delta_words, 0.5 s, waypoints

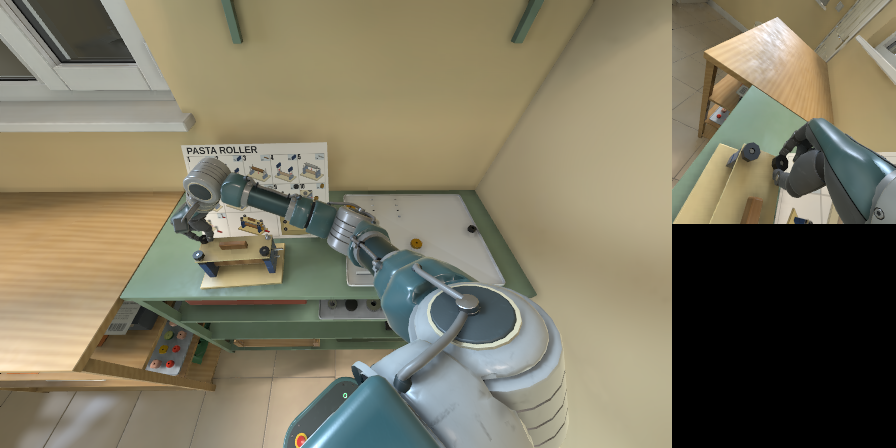R -362 494 360, 2 100 1, -99 2 11, 9, tips 13 30 124, 16 64 125, 7 44 70, -10 40 62, -21 39 56. Base. Head -39 50. Camera 617, 0 77 64, 100 0 0

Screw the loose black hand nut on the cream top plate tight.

R left 2 up 2 near 1 tipaway 2 cw 64 tipleft 1 close 9t504512496i502485496m500500496r500501496l500501497 B500500500
